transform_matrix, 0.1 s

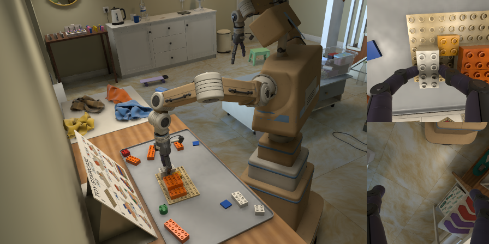R 348 -213 272, 0 0 -100, 0 100 0, 126, tips 0 -74 146, 0 74 147. L 293 594 50, 0 0 -100, -82 57 -1, 26, tips 0 23 146, 0 -20 145. Base. Camera -360 1306 814, 53 -69 -50, -82 -57 -8
right matrix: -1.000 0.000 -0.001 0.348 0.000 1.000 0.000 -0.213 0.001 0.000 -1.000 0.272; gripper: 0.126; thumb: 0.000 -0.074 0.146; index: 0.000 0.074 0.147
left matrix: -0.572 -0.820 0.004 0.293 -0.820 0.572 -0.005 0.594 0.002 -0.006 -1.000 0.050; gripper: 0.026; thumb: 0.000 0.023 0.146; index: 0.000 -0.020 0.145
base: 0.000 0.000 0.000

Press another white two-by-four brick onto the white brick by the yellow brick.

right matrix: -1.000 0.000 0.000 0.348 0.000 1.000 0.001 -0.213 0.000 0.001 -1.000 0.272
left matrix: -0.572 -0.820 0.003 0.292 -0.820 0.572 -0.002 0.594 0.000 -0.003 -1.000 0.051; gripper: 0.032; thumb: 0.000 0.027 0.146; index: 0.000 -0.024 0.145
